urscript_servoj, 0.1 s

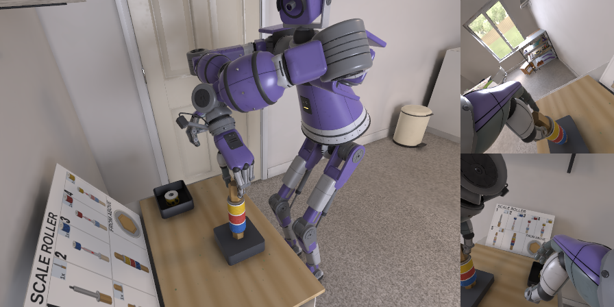R joints 110 25 -90 121 -142 80 -67, 483 72 236, 14 40 -90, 99 -11 11, 58, tips 15 10 124, 24 83 125, 6 83 125, -10 40 66. L joints -41 141 53 96 87 -99 148, 508 294 213, 1 0 -100, 13 -99 0, 19, tips 15 -23 124, 15 -71 125, 6 -44 74, -10 -40 66. Torso joints 448. Base. Camera 712 745 607, -35 -78 -51, -90 44 -7
servoj([1.9199, 0.4346, -1.5628, 2.1149, -2.4734, 1.4017, -1.1626]) # right
rq_move(101) # right
set_thumb([0.015, 0.010, 0.124]) # right
set_index([0.024, 0.083, 0.125]) # right
set_middle([0.006, 0.083, 0.125]) # right
set_ring([-0.010, 0.040, 0.066]) # right
servoj([-0.7192, 2.4646, 0.9266, 1.6729, 1.5259, -1.7279, 2.5744]) # left
rq_move(205) # left
set_thumb([0.015, -0.023, 0.124]) # left
set_index([0.015, -0.071, 0.125]) # left
set_middle([0.006, -0.044, 0.074]) # left
set_ring([-0.010, -0.040, 0.066]) # left
set_torso([0.448])
set_base([0.000, 0.000, 0.0000])

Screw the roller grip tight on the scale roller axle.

servoj([1.9239, 0.4348, -1.5596, 2.1188, -2.4703, 1.4055, -1.1625]) # right
rq_move(100) # right
set_thumb([0.015, 0.009, 0.124]) # right
set_middle([0.006, 0.084, 0.125]) # right
servoj([-0.7458, 2.5034, 0.9408, 1.5734, 1.6228, -1.7868, 2.6778]) # left
rq_move(255) # left
set_thumb([0.015, -0.025, 0.124]) # left
set_index([0.015, -0.068, 0.125]) # left
set_torso([0.447])
set_base([0.000, 0.000, -0.0004])
